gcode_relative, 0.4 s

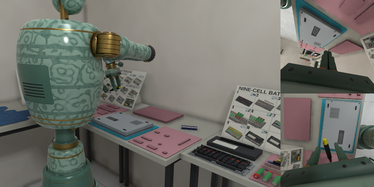R 403 -66 208, 0 -29 -96, -100 1 0, 46. L 404 17 180, 0 -71 -71, 100 0 0, 1. Base. Camera -850 -823 506, 88 42 -22, 43 -90 1

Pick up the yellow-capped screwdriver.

T1 G91 G1 X-0.1 Y-1.7 Z-2.0 A11.7 B0.2 C0.0 S46.4
T2 G91 G1 X0.0 Y0.0 Z0.0 A0.0 B0.0 C0.0 S0.1
